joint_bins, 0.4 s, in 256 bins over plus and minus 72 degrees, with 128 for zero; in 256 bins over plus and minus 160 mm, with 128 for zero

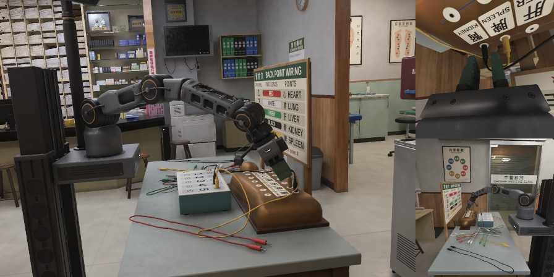R joints 39 69 42 16 41 -32, 636 -429 131, 47 -15 -87, 30 95 0, 23. Torso joints 546. Base. Camera 323 -1284 390, 11 98 -16, 99 -12 -6

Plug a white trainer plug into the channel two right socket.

125 100 164 128 142 141 100 128 128 128 128
